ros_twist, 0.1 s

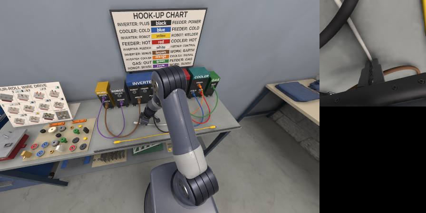R 491 215 18, 10 40 -91, -97 25 1, 5. Base. Head -8 48. Camera 19 143 718, 66 -9 -74, -14 -99 0

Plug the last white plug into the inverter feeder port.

twist: {linear: {x: -0.024, y: -0.086, z: 0.005}, angular: {x: 0.00, y: 0.00, z: 0.00}}
gripper: {position: 0.000}
cmd_vel: {linear: {x: 0.000, y: 0.000}, angular: {z: 0.00}}
head: {pan: 0.00, tilt: 0.00}
